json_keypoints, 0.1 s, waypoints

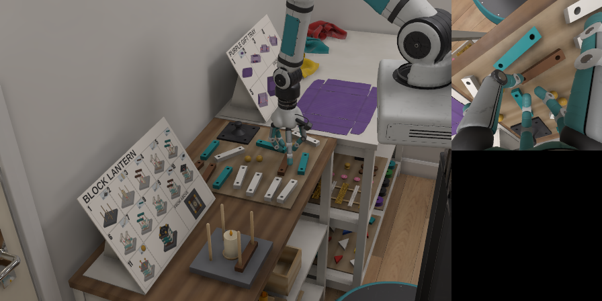R 427 -198 66, 0 0 -100, 99 -11 0, 29, tips 0 -23 147, 113 -36 129, 14 18 147, -13 18 146, -108 -35 133. Base. Camera 230 1394 1074, 21 -82 -54, -98 -22 -5
{"arm": {"points": [426.8, -198.4, 185.7, 402.2, -195.7, 65.7, 451.2, -200.9, 65.7], "thumb": [0.0, -22.8, 147.0], "index": [112.8, -36.4, 129.1], "middle": [13.5, 18.2, 146.6], "ring": [-13.1, 18.1, 146.4], "little": [-108.4, -35.3, 133.2]}, "base": [0.0, 0.0, 0.000]}

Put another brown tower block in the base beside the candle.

{"arm": {"points": [427.3, -197.7, 166.0, 404.1, -195.6, 46.0, 451.0, -200.5, 46.1], "thumb": [0.0, -19.8, 147.0], "index": [112.4, -36.2, 129.3], "middle": [13.3, 18.0, 146.6], "ring": [-12.1, 17.1, 146.4], "little": [-112.1, -36.3, 129.6]}, "base": [-0.5, 0.3, 0.000]}
